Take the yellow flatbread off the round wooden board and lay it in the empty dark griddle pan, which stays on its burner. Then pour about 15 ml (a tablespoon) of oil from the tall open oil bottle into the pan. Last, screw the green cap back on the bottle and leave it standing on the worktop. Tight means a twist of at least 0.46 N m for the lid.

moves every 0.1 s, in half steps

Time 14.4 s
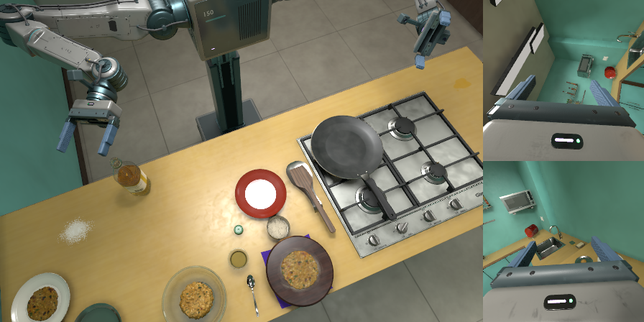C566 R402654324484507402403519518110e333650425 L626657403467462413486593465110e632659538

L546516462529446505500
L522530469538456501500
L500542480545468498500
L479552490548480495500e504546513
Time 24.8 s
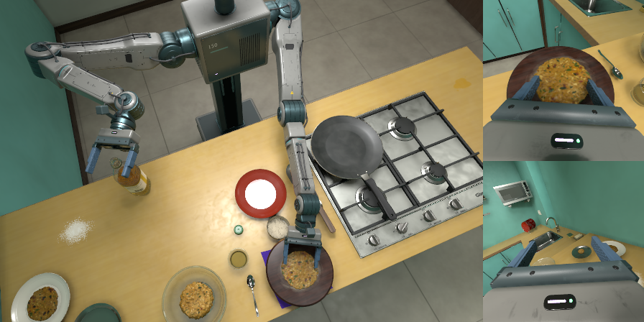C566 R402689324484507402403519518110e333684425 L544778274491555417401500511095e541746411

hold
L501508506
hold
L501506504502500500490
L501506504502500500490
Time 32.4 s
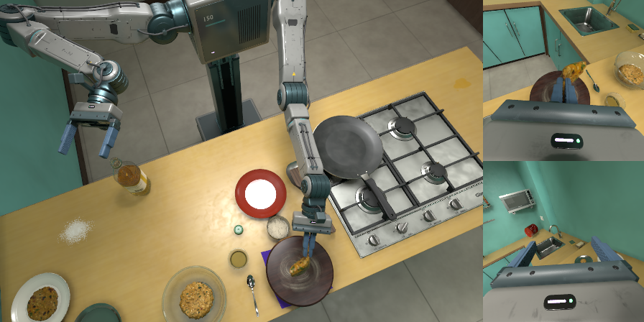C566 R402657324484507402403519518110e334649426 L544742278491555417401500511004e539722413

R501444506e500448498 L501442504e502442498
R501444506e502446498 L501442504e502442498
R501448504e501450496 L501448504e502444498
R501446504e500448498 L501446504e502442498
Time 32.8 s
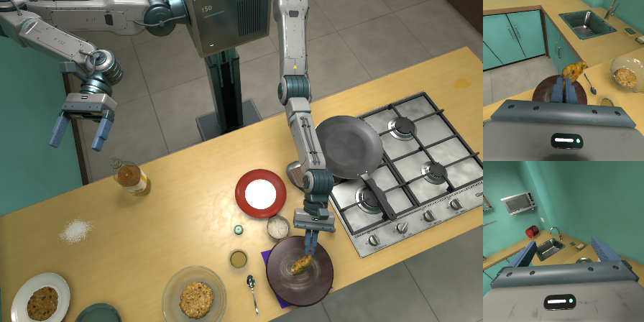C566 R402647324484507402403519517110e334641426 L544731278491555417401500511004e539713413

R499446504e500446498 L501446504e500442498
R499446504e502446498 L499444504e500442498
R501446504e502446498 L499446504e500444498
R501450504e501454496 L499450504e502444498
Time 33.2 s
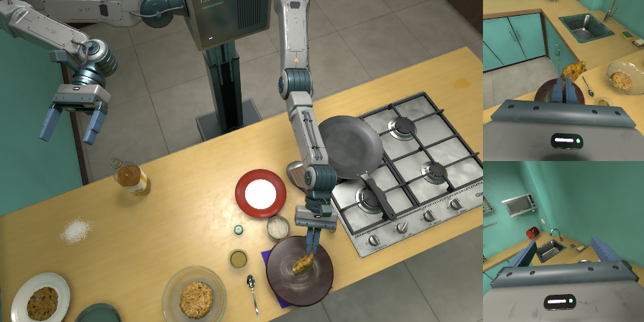C566 R402638324483507402403519518110e334632426 L544723278491555417401500511004e539704413

R501460504e496472489 L501460504e502446498
R501472504e496484489 L501472504e502460498
hold
L501492504
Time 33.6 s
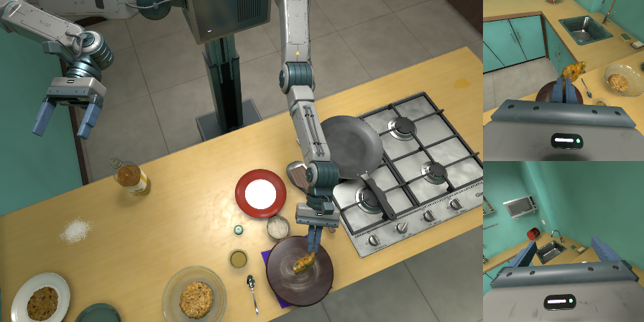C566 R402634324484507402403519517110e333629425 L544718278491555417401500511004e539698413

hold
hold
hold
hold
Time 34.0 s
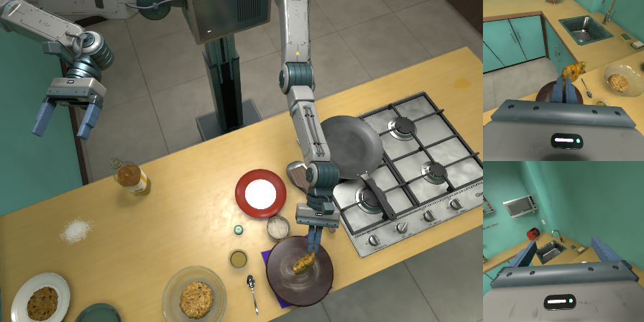C566 R402633324484507402403519518110e334628425 L544718278491555417401500511004e539698413

R499496506 L509506526
L520518548502498500500
L534538580502496500500
L545546600504494501500
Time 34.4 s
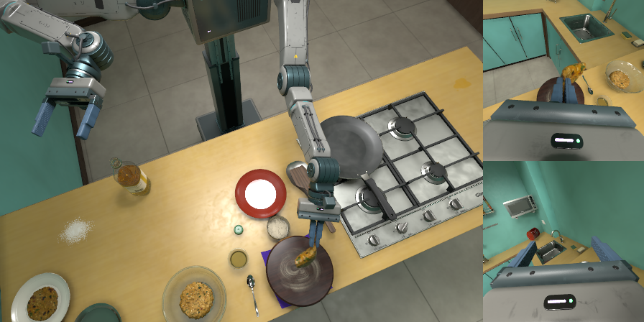C566 R402634324484507402403519518110e333629425 L547721283492556417400500510004e538707418

L552554615504492501500
L553556620506492499500
L553558620506492499500
L553558618506492499500
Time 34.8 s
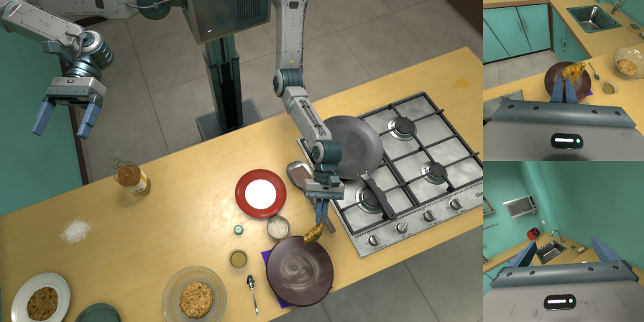C566 R402633324484507402403519518110e333629425 L555731302495558419400500506004e536726431

L553556618506492499500
L551552617506492501500
L553550618506490501500
L553546618506490501500
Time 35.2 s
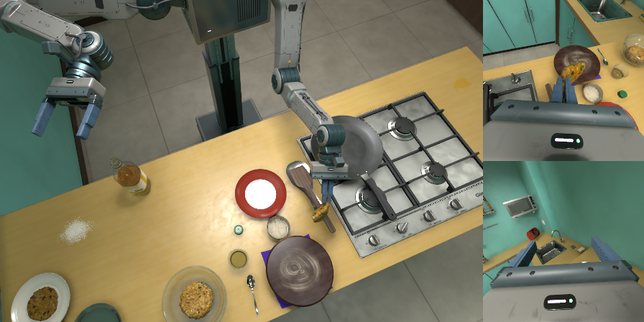C566 R402634324484507402403519518110e333629425 L564740322499561421400499501004e536739445

L555544620506488499500
L557542622506488501500
L558540625506486501500
L560538627508484501500
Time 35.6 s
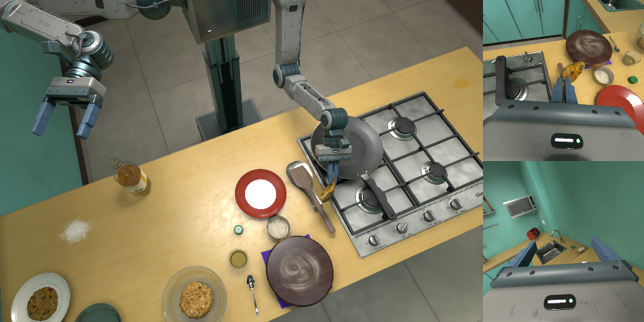C566 R402633324484507402403519518110e333629425 L573748342505564423400499494004e539749461

L560532627508484501500
L561530629508482501500
L561526629506482501500
L561524629508480501500
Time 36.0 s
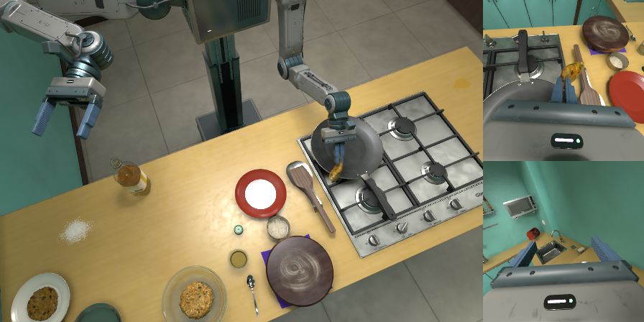C566 R402633324484507402403519518110e333629425 L583753363512567427401499483004e545756479

L560520627508480501500
L560520625508480501500
L555528618506482501500
L551536607506484501500
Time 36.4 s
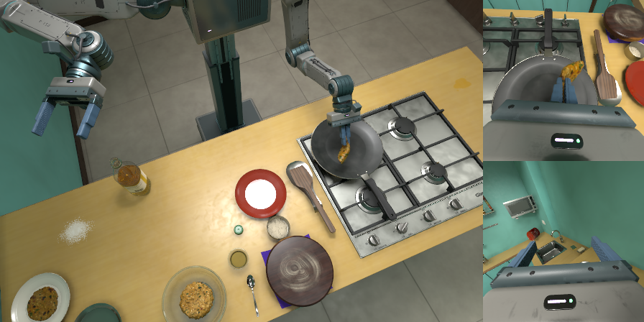C566 R402633324484507402403519518110e333629425 L593757384519570431404499472004e555758499

L538546580504488501500
L525554551502492500500
L512564525
L504570511
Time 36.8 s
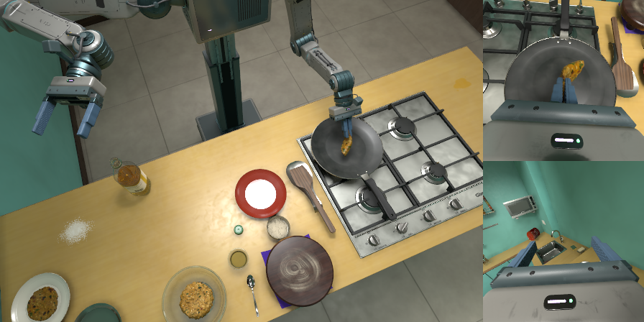C566 R402633324484507402403519518110e333629425 L598766394523571434406499467004e559757512

L499564504
L500552502500500500540
L500532502500500500540
L502514502500500500540
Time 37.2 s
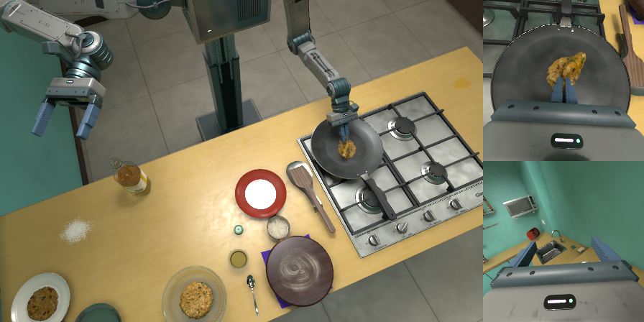C566 R402634324484507402403519518110e333629425 L597775394523571434406499467004e556758515

L501504504500500500540
L502498502500500500540
L502498502500500500540
L502496502500500500540
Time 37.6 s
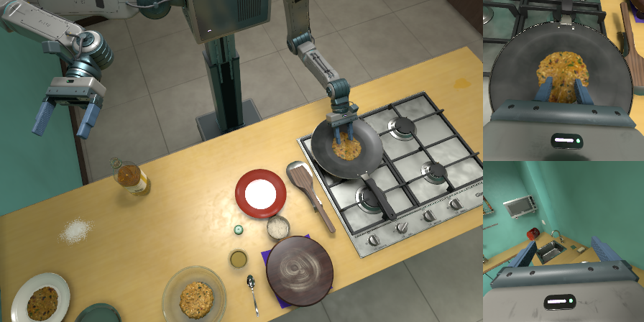C566 R402633324484507402403519518110e333629425 L598777395523571434406499467044e556758515

L502498502500500500540
L502498502500500500535
hold
hold
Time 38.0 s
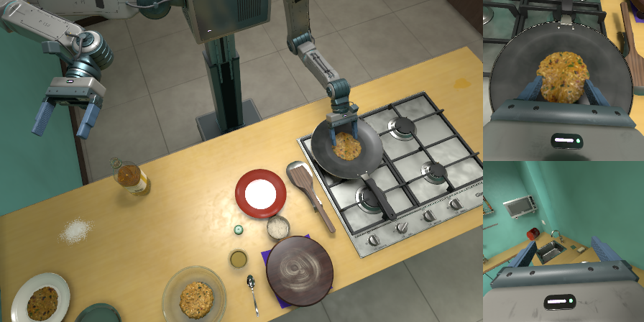C566 R402633324483507402403519518110e333629425 L598777395523571434406500467084e556758515

hold
hold
hold
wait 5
L500500500
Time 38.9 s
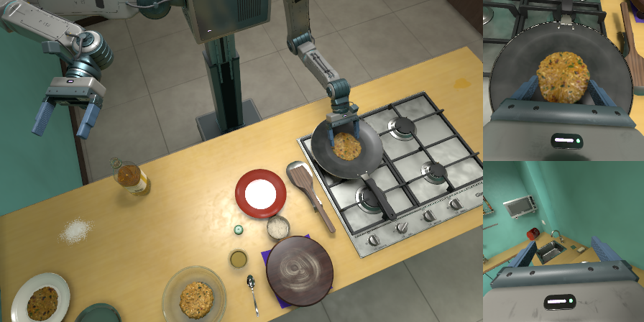C566 R402633324484507402403519518110e333629425 L598777394523572434406500467100e556758514

hold
hold
L502498502
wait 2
L501476504
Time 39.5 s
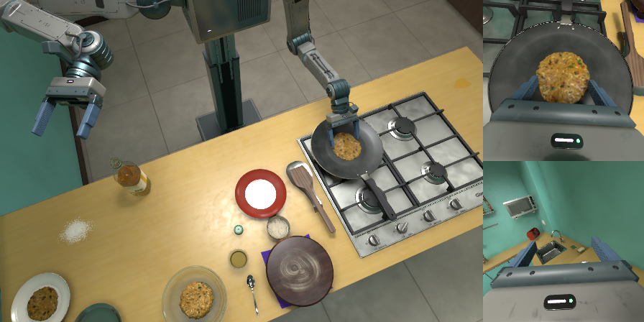C566 R402633324484507402403519518110e333629425 L598777394523572434406500467100e556758514

L501454504
L498424510498502500500
L494410519498506500507
L484406542494518499500
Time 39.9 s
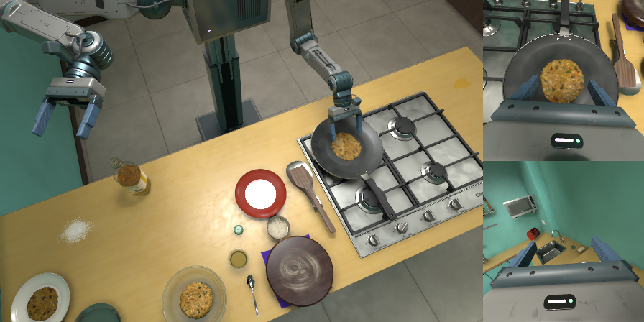C566 R402633324484507402403519518110e333629425 L597765396522571433405500468100e559757514

L476414563492526499510
L470432572490530498500
L473448566490528498500
L481468545494520499500
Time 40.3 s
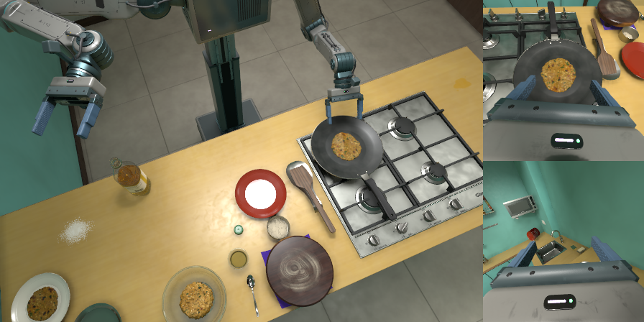C566 R402633324484507402403519518110e333629425 L592754407512567427401500484110e572751528

hold
hold
hold
hold
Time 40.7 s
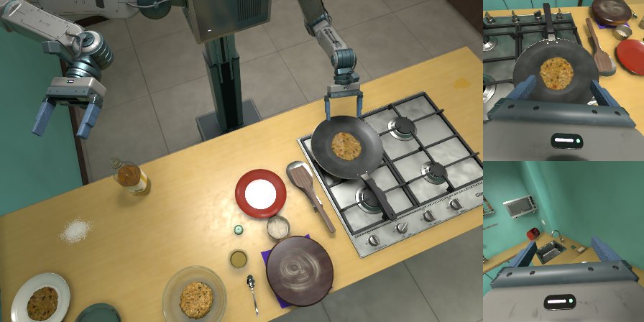C566 R402634324483507402403519518110e333629425 L592753408510567426401500487110e576748533

hold
R502508502498500491500
R503524496493500480500
R502546488489498470500
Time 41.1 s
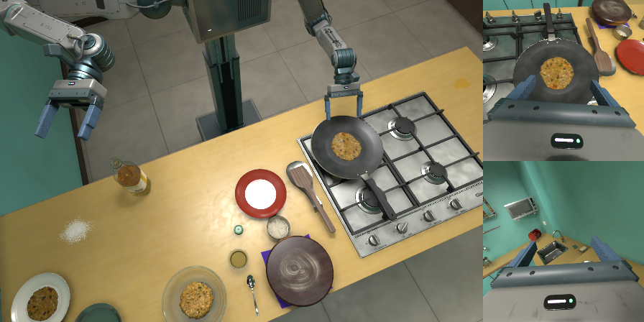C566 R402636323484506402405525517110e333631424 L592753408510567426401500487110e576748533

R501562482489498461500e488630463
R504574480488498455500e494634466
R505578485488500455500e504574480
R509580494488500453500e503570486
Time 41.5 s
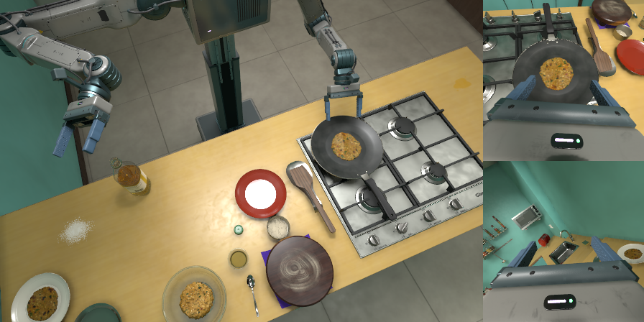C566 R402647320486504401413546514110e332652418 L591753408510567426401500487110e576749533

R509580504488500455500e503578492 Le496500499
R510582510488500453500
R508584512490502453500
R508586514490502453500
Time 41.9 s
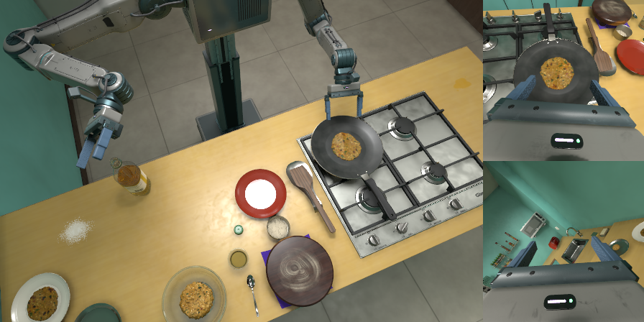C566 R404661320486501401428569511110e333667418 L592753408510567426401500487110e576748533

R507590516490502453500
R508590522490502453500
R509590530492502454500
R509588538492502454500
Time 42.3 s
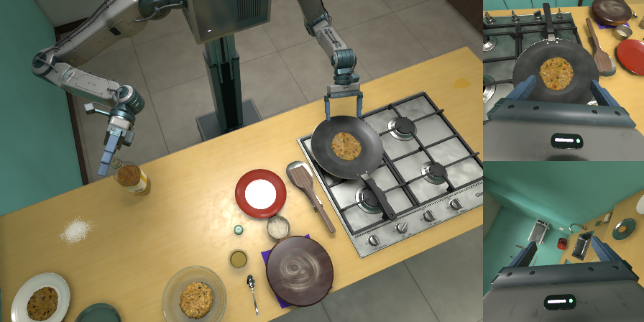C566 R405677323485500401450586508110e336690421 L591753408510567426401500487110e576748533

R510588545492502454500
R507588548492504454500
R505588552492504454500
R502586555492504454500
